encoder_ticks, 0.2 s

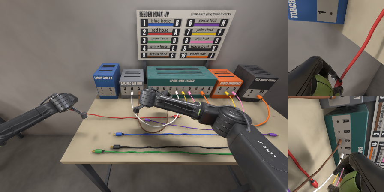R joints 77 15 -82 89 22 -113 43, 560 -134 89, 1 -71 -71, 100 1 1, 14, tips 15 26 124, 15 67 125, 6 43 74, -10 40 66, -22 39 60. L joints 61 63 -65 102 23 -76 20, 552 455 74, 8 70 -71, -99 11 0, 4, tips 15 -33 124, 16 -59 125, 6 -45 63, -10 -42 56, -22 -42 51. Torso joints 395. Base. Camera 110 3 516, 79 1 -62, 1 -100 0
2919,2219,1113,3059,2301,766,2532,14,15,26,124,15,67,125,6,43,74,-10,40,66,-22,39,60,2737,2770,1311,3212,2310,1180,2276,4,15,-33,124,16,-59,125,6,-45,63,-10,-42,56,-22,-42,51,395,0,0,2048

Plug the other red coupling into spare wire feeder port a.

2916,2160,1112,3014,2293,755,2540,14,15,26,124,15,66,125,6,44,74,-10,40,66,-21,40,60,2720,2833,1327,3177,2344,1290,2228,0,17,-49,119,19,-44,120,6,-45,63,-10,-43,56,-21,-41,51,395,0,0,2048
